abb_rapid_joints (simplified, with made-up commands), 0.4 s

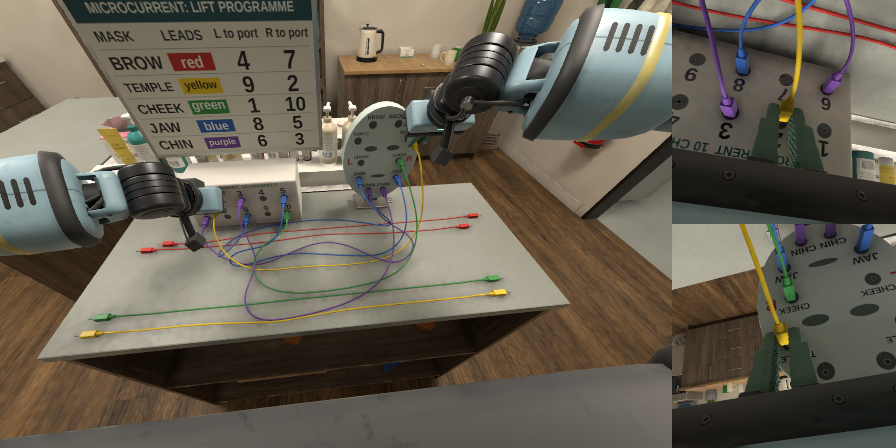R joints 135 43 -109 99 -108 64 -118, 634 -232 237, 65 0 -76, 0 100 0, 11. L joints 120 49 -110 109 51 -60 75, 601 245 105, 65 1 -76, -1 100 0, 11. Torso joints 456. Base. Camera 163 -8 486, 68 -7 -73, -10 -100 0
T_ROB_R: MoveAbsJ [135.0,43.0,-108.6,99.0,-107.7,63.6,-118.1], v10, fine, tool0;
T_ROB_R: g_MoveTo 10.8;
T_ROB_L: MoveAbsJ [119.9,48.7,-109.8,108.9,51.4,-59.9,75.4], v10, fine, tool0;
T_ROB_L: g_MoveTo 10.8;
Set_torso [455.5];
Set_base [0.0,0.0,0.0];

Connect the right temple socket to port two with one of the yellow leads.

T_ROB_R: MoveAbsJ [133.3,40.8,-108.0,93.3,-106.5,61.7,-121.7], v60, fine, tool0;
T_ROB_R: g_MoveTo 0.0;
T_ROB_L: MoveAbsJ [118.9,46.3,-109.2,103.4,53.2,-57.9,72.5], v60, fine, tool0;
T_ROB_L: g_MoveTo 0.0;
Set_base [-0.4,0.0,0.0];
